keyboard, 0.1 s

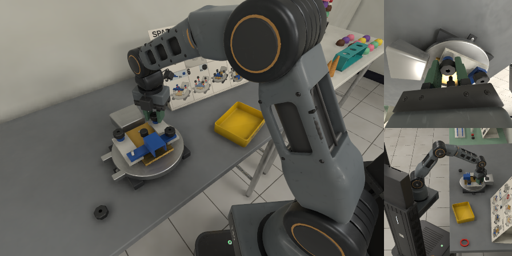R -112 431 479, 0 100 0, 96 0 -27, 30. Base. Camera 529, 1 71 70, 100 -2 0

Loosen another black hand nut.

> z15
